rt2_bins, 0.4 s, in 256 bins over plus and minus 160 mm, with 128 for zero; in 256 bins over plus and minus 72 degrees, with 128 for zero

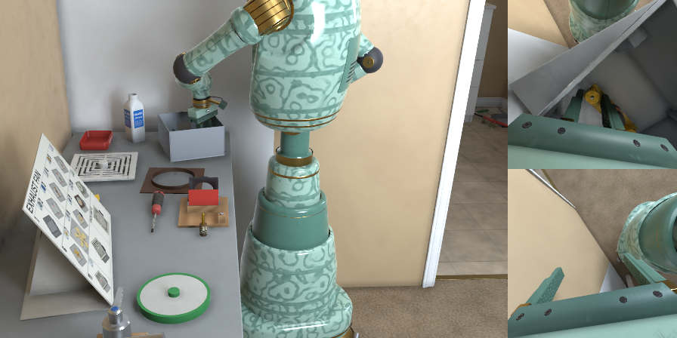R 12 -276 799, -29 -20 -94, -1 98 -21, 110. L 351 -58 820, -6 -5 -100, 30 95 -7, 32. Base. Camera -426 1743 1579, 28 -87 -41, -95 -32 2

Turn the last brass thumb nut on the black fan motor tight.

0 128 128 128 128 128 128 0 128 128 128 134 130 209 181 128 128 128
